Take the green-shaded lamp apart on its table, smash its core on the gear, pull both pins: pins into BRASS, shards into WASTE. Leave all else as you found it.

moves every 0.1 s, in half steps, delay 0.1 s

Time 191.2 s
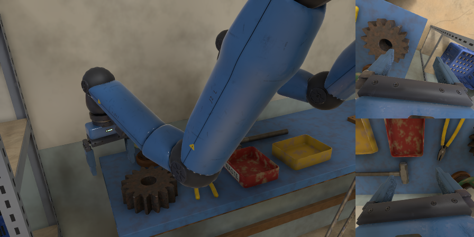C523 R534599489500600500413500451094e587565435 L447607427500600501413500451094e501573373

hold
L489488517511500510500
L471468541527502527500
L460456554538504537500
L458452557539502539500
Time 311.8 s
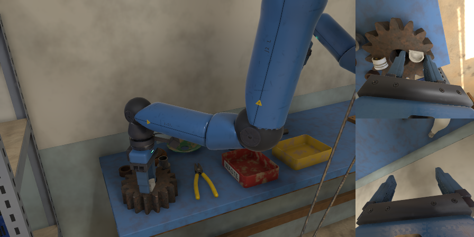C523 R601581549485591539401489489094e635560458 L468630435500600500476500403045e535567393

hold
L500500500500500500497
hold
L501498498500500500497
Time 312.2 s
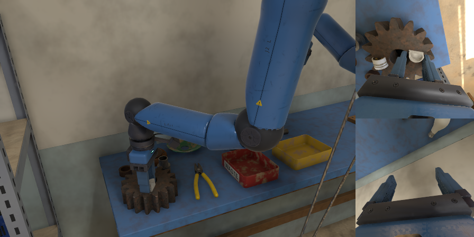C523 R601581549485591539401489489094e635560457 L468630435500600500476500403039e535567392

hold
L500500500500500500497
hold
L500500500500500500497
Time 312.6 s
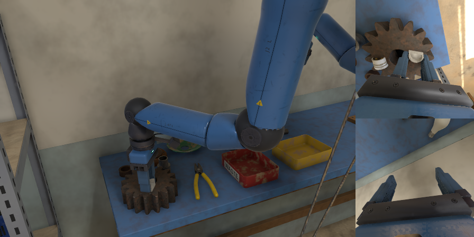C523 R601581549485591539401489489094e635560457 L468630435500600500476500403033e535567392

hold
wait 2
L500484500
L506470501500502500500
L543472512500516500500
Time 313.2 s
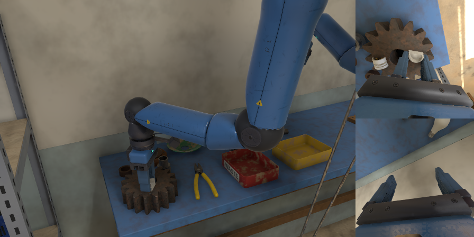C523 R601581549485591539401489489094e635560457 L468629435500600500476500403032e535567392

L581482525500530500500
L600492527500536500500
L606502530500536500500
L606508530501536498500
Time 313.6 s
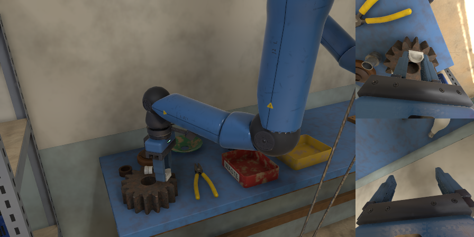C523 R601581549485591539401489489094e635560457 L482625440499600500458500409032e543568388

L604508529501536498500
L603508531501536498500
L603506531501536498500
L603506531501536498500
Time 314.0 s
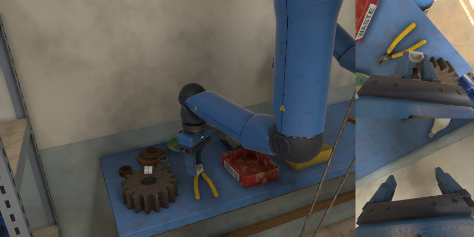C523 R601581549485591539401489489094e635560458 L506626447499600500434500425032e550568380

L604508529501536498500
L606508530498536499500
L605506532498536499500
L603506531501538498500
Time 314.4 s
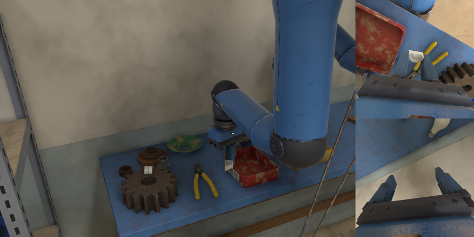C523 R601581549485591539401489489094e635560457 L529628454499600500416499446032e549567376

L597506530502534496500
L560504519501520498500
L521502506
hold
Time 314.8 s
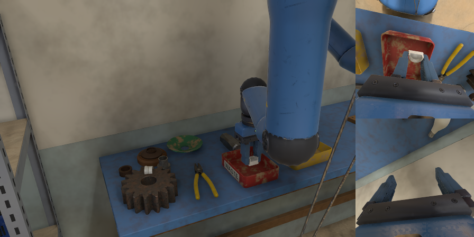C523 R601581549485591539401489489094e635560457 L548629459499600500406499466032e546568379

hold
L500500500501500498500
hold
L499512502
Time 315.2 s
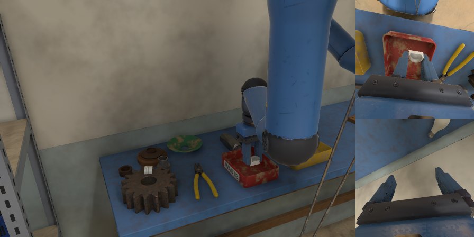C523 R601581549485591539401489489094e635560457 L548629459500600500406500467032e546568379

L500536504
L500552504
L499558502
L500550500
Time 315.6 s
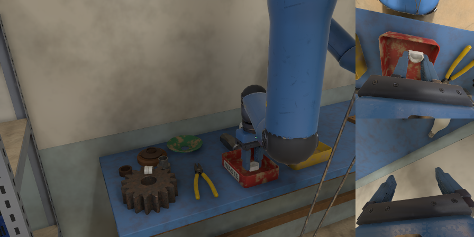C523 R601581549485591539401489489094e635560457 L548636460500600500406500467032e546568381

L500528500
L500512500
hold
hold
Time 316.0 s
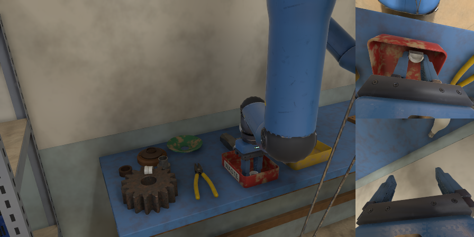C523 R601581549485591539401489489094e635560458 L548644460500600500406500466032e546568382

hold
hold
L500498500500500500509
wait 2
L501500498
hold
L500500500
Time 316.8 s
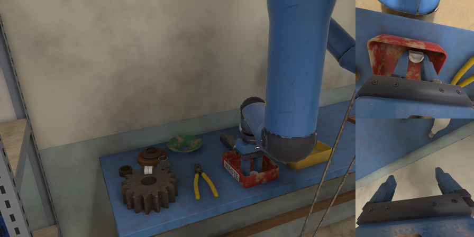C523 R601581549485591539401489489094e635560457 L548643460500600500406500466032e546568382

hold
hold
hold
hold
L500472500
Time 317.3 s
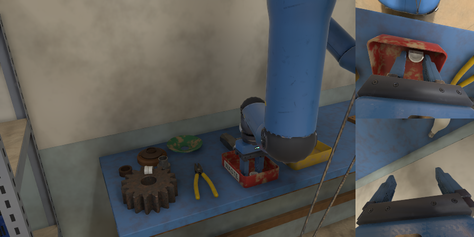C523 R601581549485591539401489489094e635560457 L548644460500600500406500466041e546568382

L500442500
L501434498
L494440499500492500500
L457452497500456500500
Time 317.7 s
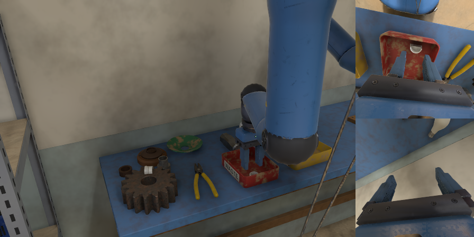C523 R601581549485591539401489489094e635560458 L548632460500600501406500466041e546568380

L419466496498418499500
L402480496498400499500
L395490495499396502500
L394494494499396502500
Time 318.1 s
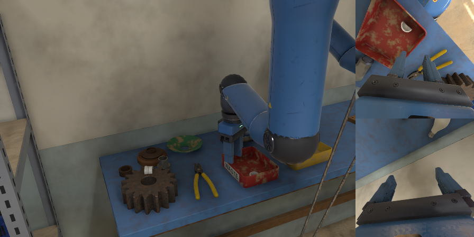C523 R601581549485591539401489489094e635560457 L530625459501600501444501417041e547568381

L394494497499398502500
L394492497499398502500
L394492494499396502500
L394494494499396502500
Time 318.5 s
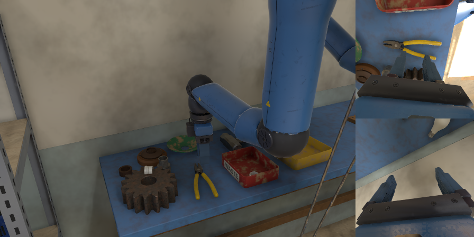C523 R601581549485591539401489489094e635560457 L507624458500600500520500402041e545568387

L394494497499398502500
L393492496499398502500
L393494496499396502500
L397502496499398502500
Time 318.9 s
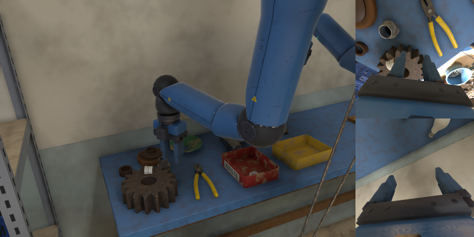C523 R601581549485591539401489489094e635560457 L483622457501600500584500445041e537567396

L405510498499404502500
L443508498499440502500
hold
L500498500
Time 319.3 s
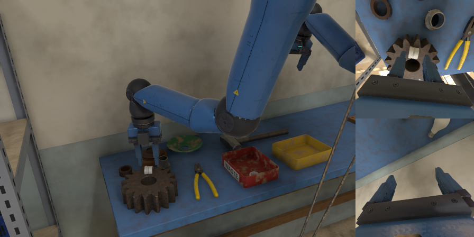C523 R600581549485591539401489489094e635560457 L467624457501600500600499498041e526564403

hold
hold
hold
L497518501
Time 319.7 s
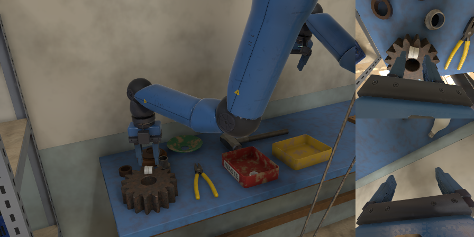C523 R601581549485591539401489489094e635560457 L467623457500600500600500498041e526564403

L496532500500502500500
L497528501
L500516500
hold
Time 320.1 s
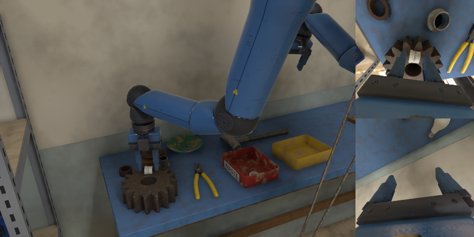C523 R601581549485591539401489489094e635560457 L466629457500600500600500497041e526564404

L500502500
L500500500502500501460
hold
L500500500500500500500
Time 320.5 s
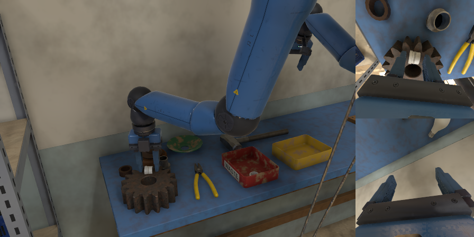C523 R601581549485591539401489489094e635560457 L467629457500600500600500497041e526564404

hold
hold
hold
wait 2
R482514473490512524497 L500484500
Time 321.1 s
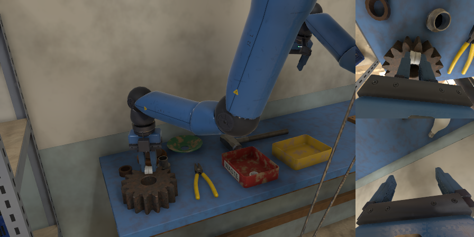C523 R601581549485591539401489489094e635560457 L467630457500600500600500497023e526564404

R466528447479524547500 L506468501502502496500
R464532438472526556500 L544466511508516479500
R465532436468526556500 L585472522517532461500
R462530437464524551497 L602480528524538456500
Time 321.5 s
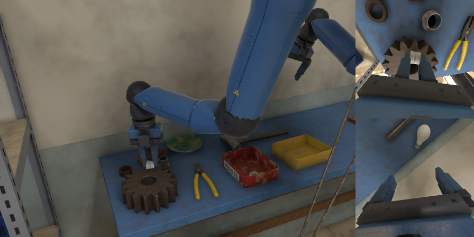C523 R595586540464588531408461506091e638563451 L470624458506600503599494492023e526564403

R461530438460522549500 L607488531527538455500
R461530438458520548497 L609492532531536455500
R464528438455518547500 L609490532534534454500
R464526438452516543497 L608488529537532456500
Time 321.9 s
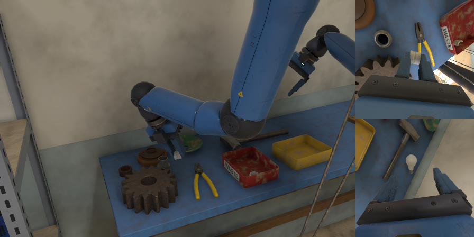C523 R586593526436576515432436537085e643566442 L494621465540590515586468461023e529565402

R467526437448514541500 L607488528540530460500
R467526437447510539497 L607486528544528461500
R468526438444508537500 L606484530546524460500
R468524439443504534497 L604484529546520460500
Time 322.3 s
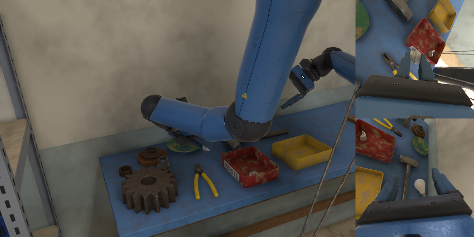C523 R578599512416554497459440568079e645567436 L517618471570567526562462431023e532565400

R468524439442500532500 L603484526548518461500
R468524438440498531497 L602484528552516463500
R471524437439494528500 L602484528554512464500
R473524437441488524497 L600482527554508464500
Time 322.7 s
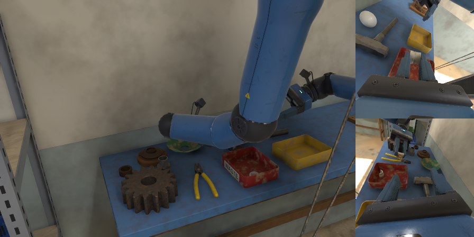C523 R571604498405526480472468591073e644567435 L540615478589533533541477412023e534566401

R474520445445488522500 L590484525550504467500
R471512463467492513497 L553490515530500479500
R470504480489496504500 L516496504
R480500490500500500497 L501500498
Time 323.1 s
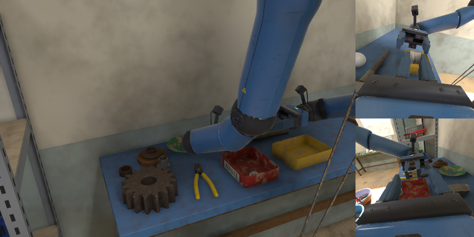C523 R565609487405500468468499595067e641566441 L558612483594501535535500406023e535565406

hold
R501500498500500500497
hold
R501500503500500500497
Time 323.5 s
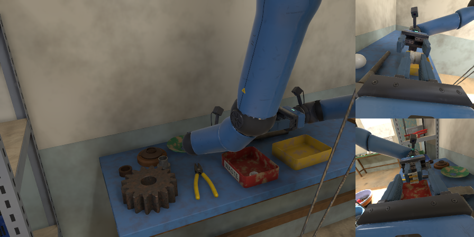C523 R562609485405500468468500595061e641566441 L558611483594500535535500406023e535565406

hold
R500500500500500500497
hold
R499498497500500500497
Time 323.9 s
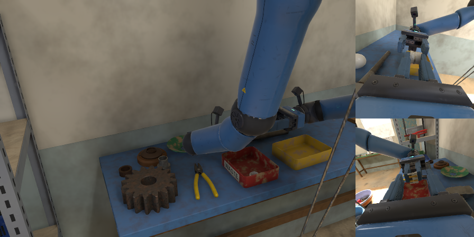C523 R562609486405500468468500595055e641566441 L558612483594501535535500406023e535565406

hold
hold
hold
hold
hold
